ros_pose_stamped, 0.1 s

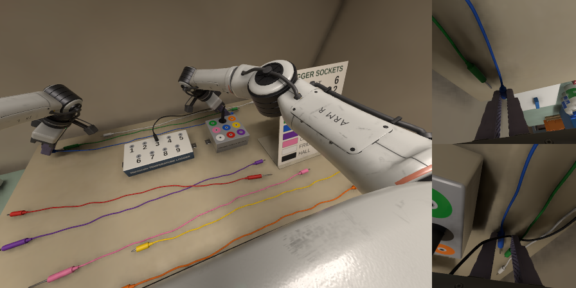R 656 -261 867, 12 -60 -79, 98 20 0, 26. L 646 423 894, 14 69 -71, -98 20 0, 11. Base. Camera 143 -26 1303, 61 -22 -76, -34 -94 0
right_pose: {position: {x: 0.6561, y: -0.2611, z: 0.8669}, orientation: {x: 0.600, y: 0.730, z: -0.205, w: 0.253}}
right_gripper: {position: 0.0259}
left_pose: {position: {x: 0.6459, y: 0.4231, z: 0.8944}, orientation: {x: -0.586, y: 0.715, z: 0.241, w: 0.294}}
left_gripper: {position: 0.0112}
base: {forward: 0.0000, left: 0.0000, turn_left: 0.000}

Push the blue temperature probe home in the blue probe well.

right_pose: {position: {x: 0.6551, y: -0.2616, z: 0.8650}, orientation: {x: 0.600, y: 0.730, z: -0.205, w: 0.254}}
right_gripper: {position: 0.0159}
left_pose: {position: {x: 0.6461, y: 0.4229, z: 0.8945}, orientation: {x: -0.586, y: 0.715, z: 0.242, w: 0.294}}
left_gripper: {position: 0.0000}
base: {forward: -0.0001, left: 0.0000, turn_left: 0.000}
